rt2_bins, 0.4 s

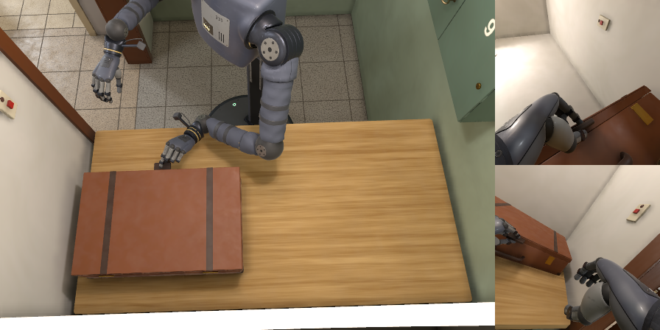R 464 -201 213, 36 23 -90, 82 39 42, 50, tips 15 14 124, 21 79 125, 4 79 125, -13 80 121, -28 82 109. L 508 95 132, 92 18 -36, -35 -7 -93, 3, tips 16 -32 124, 17 -55 126, 7 -45 63, -10 -43 55, -22 -42 51. Base. Camera 619 666 1402, -24 -26 -94, -71 71 -2

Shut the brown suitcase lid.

0 128 128 128 128 128 128 121 128 128 128 128 128 128 128 128 128 128 128 128 128 128 128 129 127 131 128 128 128 228 127 140 131 127 117 130 128 128 128 128 128 128 128 128 128 128 128 128
